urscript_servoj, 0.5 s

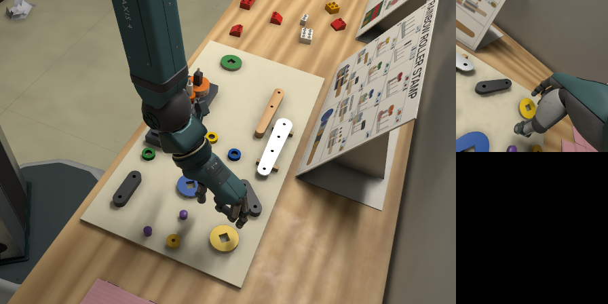R joints 48 78 91 -26 0, 442 -404 65, 0 1 -100, 67 -75 -1, 47, tips 15 4 125, 15 89 125, 6 43 75. Torso joints 858. Base. Camera 289 -805 763, 22 59 -78, 97 -24 10
servoj([0.8409, 1.3622, 1.5876, -0.4464, 0.0009])
rq_move(130)
set_thumb([0.015, 0.004, 0.125])
set_index([0.015, 0.089, 0.125])
set_middle([0.006, 0.043, 0.075])
set_torso([0.858])
set_base([0.000, 0.000, 0.0000])

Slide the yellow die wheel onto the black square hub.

servoj([0.8859, 1.4169, 1.4602, -0.3824, -0.0055])
rq_move(131)
set_middle([0.006, 0.043, 0.074])
set_base([0.000, 0.000, 0.0002])
